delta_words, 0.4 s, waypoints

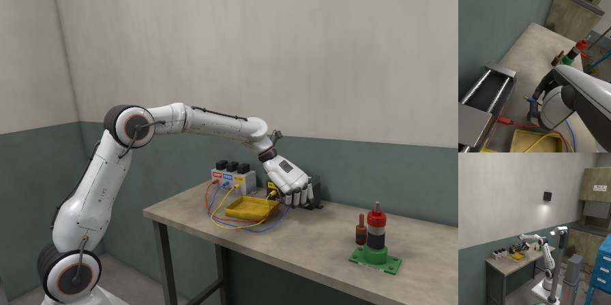R 189 455 998, 6 96 26, 71 14 -69, 0, tips 25 52 155, 26 78 157, 9 63 96, -14 59 86, -31 58 77. Base. Camera 1355, -2 24 97, 100 8 0

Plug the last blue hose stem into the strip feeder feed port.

R right 9 down 8 away 22 tipaway 1 ccw 4 open 1t502515493i503487492m500500499r500500498l500500500
